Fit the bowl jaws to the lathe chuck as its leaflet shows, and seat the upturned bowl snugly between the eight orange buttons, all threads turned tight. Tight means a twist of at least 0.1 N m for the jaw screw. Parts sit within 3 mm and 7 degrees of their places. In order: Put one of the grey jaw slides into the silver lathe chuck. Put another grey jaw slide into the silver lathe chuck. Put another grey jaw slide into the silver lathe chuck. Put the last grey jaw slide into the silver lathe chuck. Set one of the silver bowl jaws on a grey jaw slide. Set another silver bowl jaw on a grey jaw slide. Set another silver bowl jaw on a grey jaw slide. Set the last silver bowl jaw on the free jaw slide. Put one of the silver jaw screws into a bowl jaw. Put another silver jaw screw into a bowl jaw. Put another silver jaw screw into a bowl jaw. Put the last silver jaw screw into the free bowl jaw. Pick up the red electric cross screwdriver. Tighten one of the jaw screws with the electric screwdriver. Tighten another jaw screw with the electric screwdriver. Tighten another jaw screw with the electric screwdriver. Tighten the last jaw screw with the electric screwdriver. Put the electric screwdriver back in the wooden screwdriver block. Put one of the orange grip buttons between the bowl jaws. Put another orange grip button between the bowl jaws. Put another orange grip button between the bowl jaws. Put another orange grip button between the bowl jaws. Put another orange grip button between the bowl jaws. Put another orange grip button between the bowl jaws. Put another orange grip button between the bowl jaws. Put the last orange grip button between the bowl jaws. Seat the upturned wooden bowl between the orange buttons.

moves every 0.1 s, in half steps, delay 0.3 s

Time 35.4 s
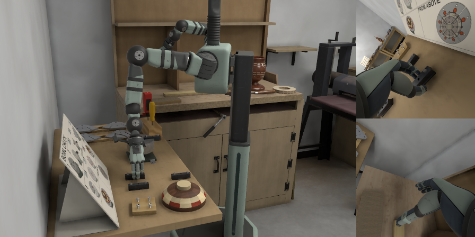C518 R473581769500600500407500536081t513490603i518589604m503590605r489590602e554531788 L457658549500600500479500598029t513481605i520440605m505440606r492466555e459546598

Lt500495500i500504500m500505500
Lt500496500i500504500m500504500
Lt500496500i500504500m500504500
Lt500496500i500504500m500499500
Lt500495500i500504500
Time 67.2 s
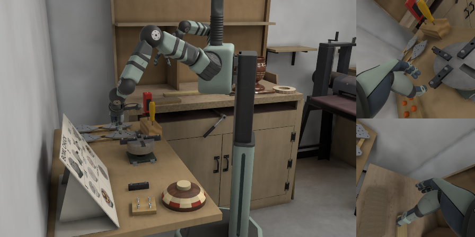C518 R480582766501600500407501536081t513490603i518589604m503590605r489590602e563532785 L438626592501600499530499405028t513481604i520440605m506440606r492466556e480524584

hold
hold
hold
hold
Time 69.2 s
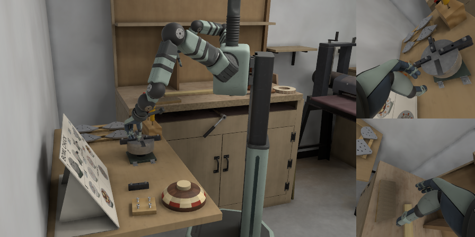C518 R495581760500600500407500537081t513490603i518589604m503590605r489590602e576531779 L454629575501600500578500437028t513481604i520440605m506440606r492466556e497522573

L511516457498432500500
L511516457498434502500
L511514457498434502500
L511514457498434500500
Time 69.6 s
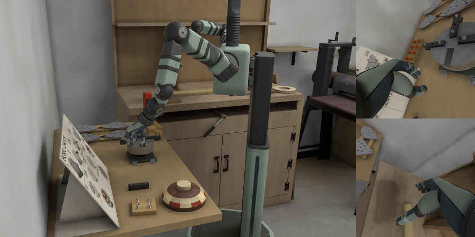C518 R495581760500600500407500537081t513490603i518589604m503590605r489590602e576531779 L457633564501600500600499490028t513481604i520440605m506440606r492466556e498521572

L509514457500432500500
L509514457500432502500
L509512457498432502500
L511514455498432500500
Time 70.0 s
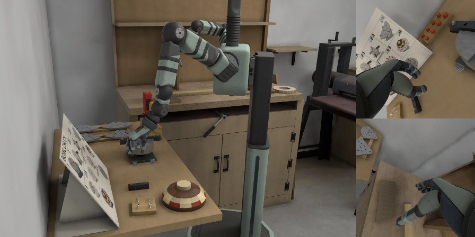C518 R495581760500600500407500537081t513490603i518589604m503590605r489590602e576531779 L458637556501600500594500534028t513481604i520440605m506440606r492466556e496522575

L511514455498432500500
L509514455498432500500
L509514455500432502500
L511514457500434502500
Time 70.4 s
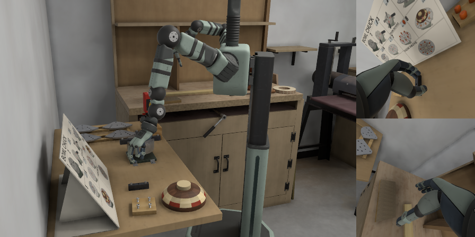C518 R495582760500600500407500537081t513490603i518589604m503590605r489590602e576531779 L460641545500600500559500581028t513481604i520440605m506440606r492466556e490527580

L510514459498436500500
L510512463498444500500
L508510471500454500500
L506506479500468500500
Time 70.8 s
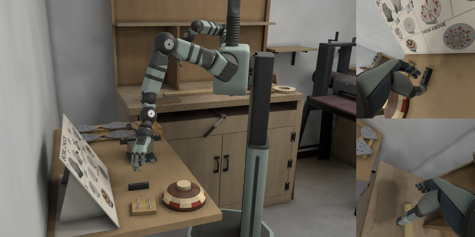C518 R495581760500600500407500537081t513490603i518589604m503590605r489590602e576531779 L462644535500600500511500599028t513481604i520440605m506440606r492466556e487535580

L505504487500480502500
hold
L502500500500498500500
hold
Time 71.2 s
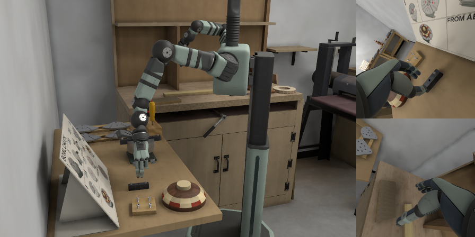C518 R495581760500600500407500537081t513490603i518589604m503590605r489590602e576531779 L463646529500600500480500598028t513481604i520440605m506440606r492466556e487540577

hold
hold
L502498498
hold
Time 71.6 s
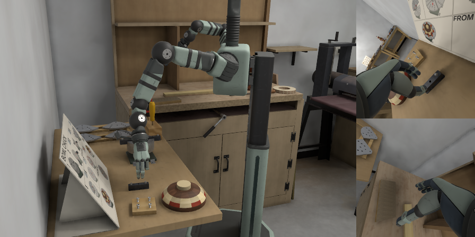C518 R495581760500600500407500537081t513490603i518589604m503590605r489590602e576531779 L463647529500600500477500597028t513481604i520440605m506440606r492466556e486540578

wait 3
L500510500
L498524500
L498538500
L498546498500498500500
L500538498
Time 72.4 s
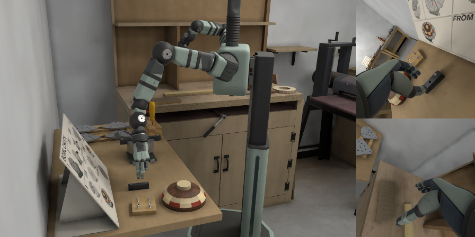C518 R495581760500600500407500537081t513490603i518589604m503590605r489590602e576531779 L463648529500600500478500597028t513481604i520440605m506440606r492466556e486543578

L502526500
L502512500
hold
hold
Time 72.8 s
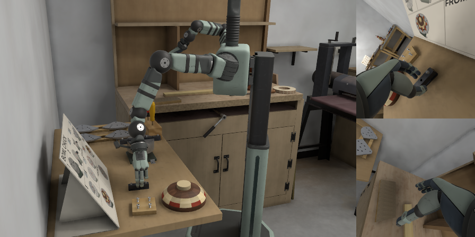C518 R495581760500600500407500537081t513490603i518589604m503590605r489590602e576531779 L462657529500600500477500597028t513481604i520440605m506440606r492466556e484551578

Lt500499500i500502500m499502500
Lt500495500i500505500m499506500
Li500505500
Li500505500m500506500
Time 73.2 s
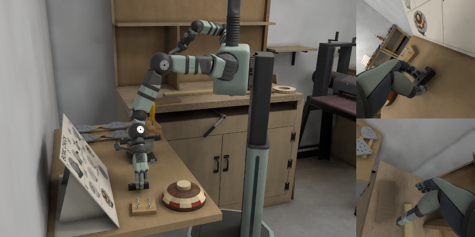C518 R495581760500600500407500537081t513490603i518589604m503590605r489590602e576531779 L463658529500600500477500597028t513481604i520441605m506441606r492466556e484551578

Lt500496500i500505500m500506500
Li500505500m500506500
Lt500496500i500506500m500500499
Lt499500500i500503500m500501499
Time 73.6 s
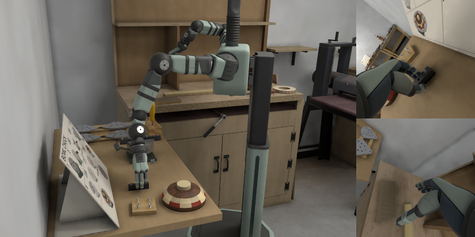C518 R495581760500600500407500537081t513490603i518589604m503590605r489590602e576531779 L462658529500600500477500597018t513477604i520446605m505446606r492466556e484551578

Lt500494498i499503499m500505498r500500499
Lt501487496i499506497m500508497r500500497
Lt502482494i498508496m500509496
hold
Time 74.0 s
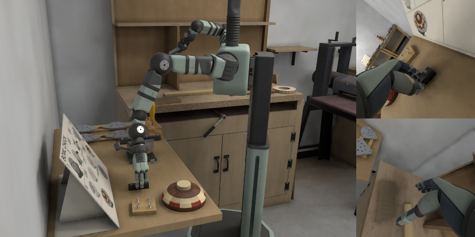C518 R495581760500600500407500537081t513490603i518589604m503590605r489590602e576531779 L463658529500600500477500597013t513475605i520450606m505449605r492466556e484551578

Lr500500498
Lr500500498
Li499508498m499509497r500500498
hold
L502494500r500500498
L502490500
L502480500500502500500
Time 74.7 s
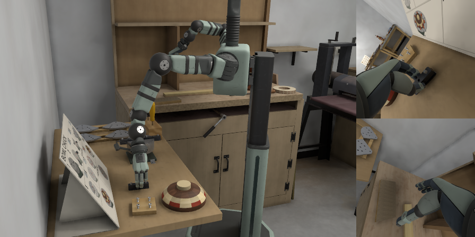C518 R495581760500600500407500537081t513490603i518589604m503590605r489590602e576531779 L462658529500600500477500597011t513474604i519450605m506450605r492466551e484551578

L503472505500504500500r500499498
L505464517500512500500
L506458532498522498500
L508458551498534498500
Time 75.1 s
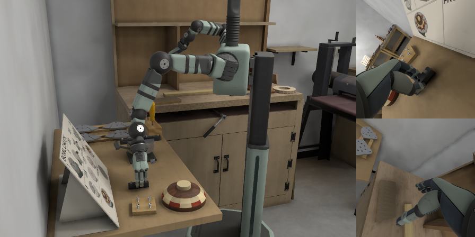C518 R495581760500600500407500537081t513490603i518589604m503590605r489590602e576531779 L462656529500600500477500597011t513474604i520450606m505451606r492466549e484549578

L511460568501546496500r499499499
L514460582501556496500
L516460589499560496500
L518460591499562496500
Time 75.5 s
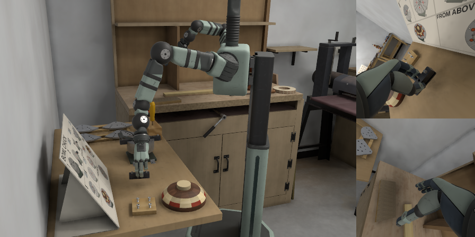C518 R495581760500600500407500537081t513490603i518589604m503590605r489590602e576531779 L463648536501600499494501600011t513474604i520450606m505451606r492465548e485539581

L520462592499560496500
L520470580498552498500
L517478565498544498500
L513488546500532498500
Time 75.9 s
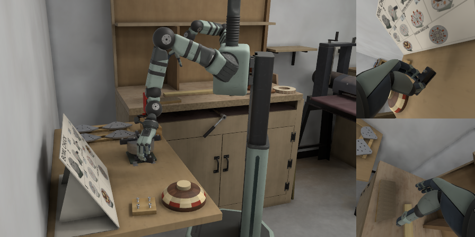C518 R495581760500600500407500537081t513490603i518589604m503590605r489590602e576531779 L466640555504600497538501592011t513474604i520450606m505451606r491464547e488526591

L508494528500520500500
L506500511
L504502501
hold
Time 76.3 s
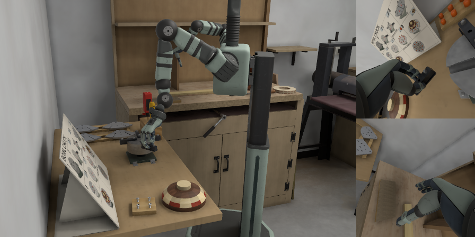C518 R495582761500600500407500537081t513490603i518589604m503590605r489590602e576531779 L470635571504600494568501573011t513474604i520450606m505451606r491464547e490519599

hold
hold
hold
hold
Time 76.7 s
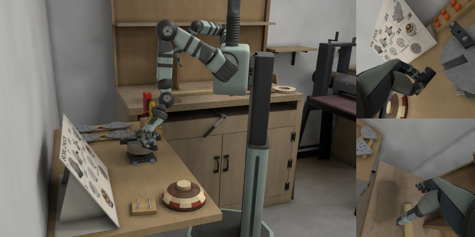C518 R495582760500600500407500537081t513490603i518589604m503590605r489590602e576531779 L470635572504600494570502572011t513474604i520450606m505451606r491464547e490520599

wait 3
Lt500484494m499509495
hold
L502498498
hold
hold
L500500500500502500500
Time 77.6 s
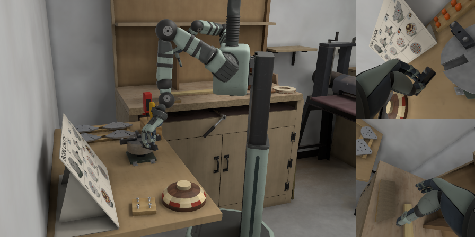C518 R495582760500600500407500537081t513490603i518589604m503590605r489590602e576531779 L470635572504600494570502572011t513474604i520450606m504451605r491464547e490520599

L497500504500504500500
L496500507500504500500
L496502509500504500500
L496502509500504498500
L496500507500504498500
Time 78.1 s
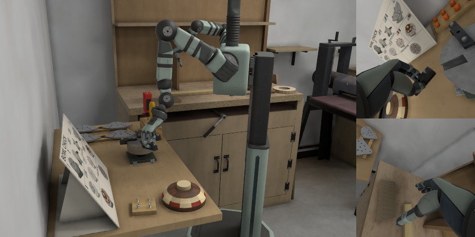C518 R495582760500600500407500537081t513490603i518589604m503590605r489590602e576531779 L470635572504600494571502571011t513474604i520450606m504451605r491464547e489520599

L496500507
L496500509
L496500507
L499502504
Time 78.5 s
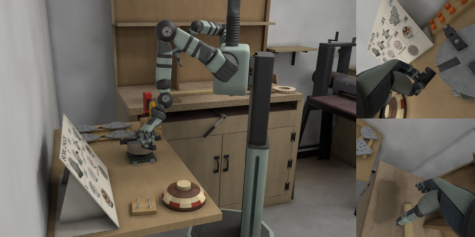C518 R495582760500600500407500537081t513490603i518589604m503590605r489590602e576531779 L469636574505600494573501568011t513474604i520450606m504451605r491464547e489520600

L502506502
L502506500500504502500
L504506501502508502500
L508504500504518501500
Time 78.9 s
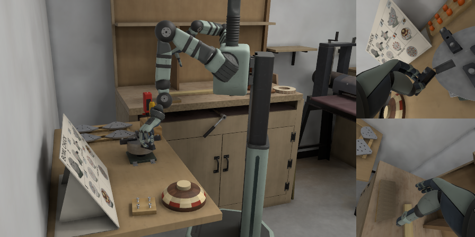C518 R495582761500600500407500537081t513490603i518589604m503590605r489590602e576531779 L468637576505600494573501568011t513474604i520450606m504451605r491464547e488521602

L508500500504528499500
L502500498504532501500
L496500497504532501500t499484495
L494500499504532499500
